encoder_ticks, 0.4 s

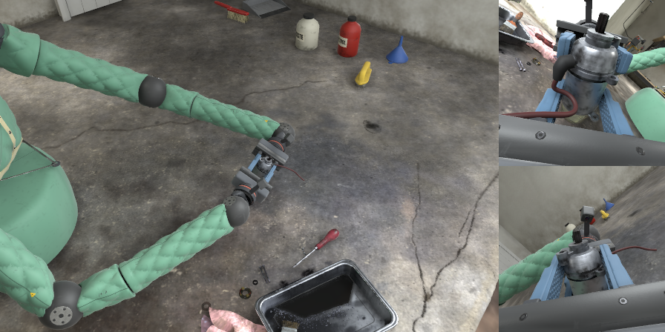R joints 32 14 -34 82 104 -33 -46, 901 79 214, 45 89 5, 81 -38 -45, 47. L joints 54 21 -56 48 -41 96 -73, 881 88 168, -44 -90 -4, -81 37 45, 45. Torso joints 27. Camera 865 -909 1093, -1 75 -67, 100 -1 -2
2407,2202,1661,2986,3236,1671,1528,47,2661,2291,1414,2596,1585,3137,1216,45,27

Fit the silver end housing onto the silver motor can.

2401,2200,1663,2983,3239,1665,1517,37,2661,2291,1416,2596,1587,3138,1217,35,27
